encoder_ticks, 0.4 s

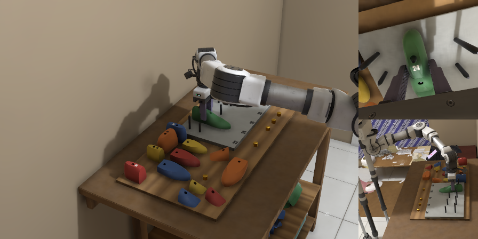R joints -19 100 106 83 77 76 -58, 789 -203 61, 0 0 -100, -5 -100 0, 36. Torso joints 630. Base. Camera 199 1065 928, 41 -74 -54, -89 -46 -4
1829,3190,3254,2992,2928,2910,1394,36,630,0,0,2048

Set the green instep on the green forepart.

1829,3190,3255,2992,2928,2910,1394,49,630,0,0,2048
